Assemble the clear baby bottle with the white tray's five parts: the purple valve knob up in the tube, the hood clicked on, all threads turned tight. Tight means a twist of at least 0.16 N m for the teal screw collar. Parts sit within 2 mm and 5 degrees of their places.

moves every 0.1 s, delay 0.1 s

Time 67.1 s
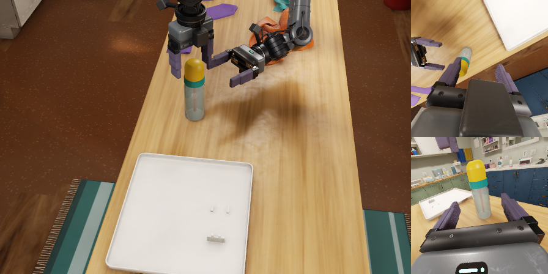C543 R508702529421500439439500579094e573644618 L490671494500600500421500439080e489571428

hold
hold
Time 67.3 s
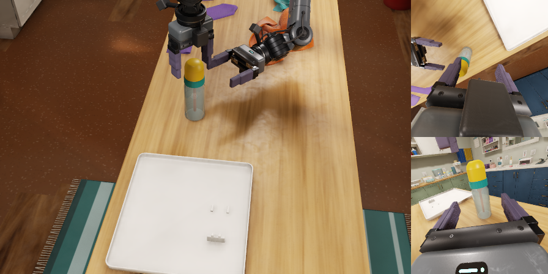C543 R508702529421500439439500579094e573644618 L490671494500600500421500439080e489571428

done
